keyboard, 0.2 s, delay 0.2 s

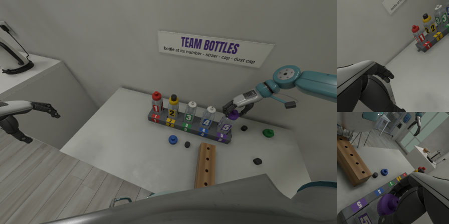R 313 430 327, 0 100 0, -100 0 1, 48, tips 15 13 125, 21 76 126, 4 76 126. L -428 329 198, 0 100 0, -26 0 -96, 85, tips 15 3 124, 21 -97 125, 4 -97 125. Base. Camera 622, 0 78 62, 100 0 0

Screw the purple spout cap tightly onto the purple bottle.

R> f1 w1 e15 x19 thumb 2 21 -4 index -1 -11 -2 middle 0 -6 -2 L> x1
